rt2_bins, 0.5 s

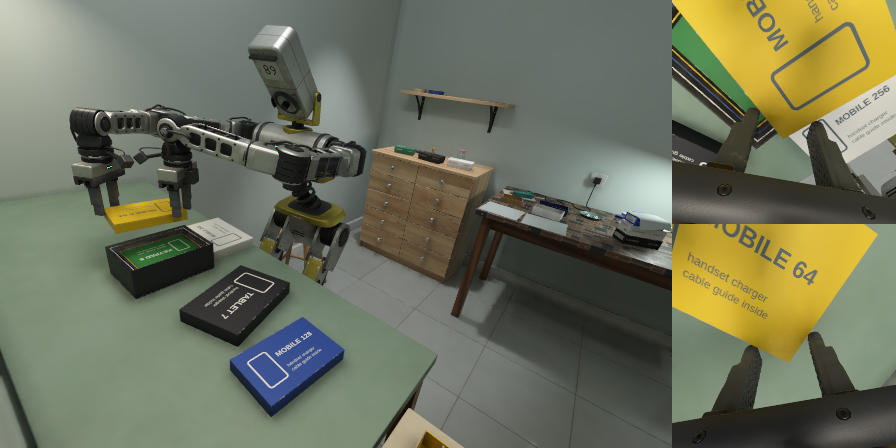R 586 -184 159, 0 0 -100, 89 46 0, 44. L 470 -50 161, 0 0 -100, -89 -46 0, 45. Base. Camera 972 675 526, -81 -42 -41, -50 86 11

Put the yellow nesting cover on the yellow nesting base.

0 128 128 128 128 128 128 154 128 128 128 128 128 128 150 128 128 140
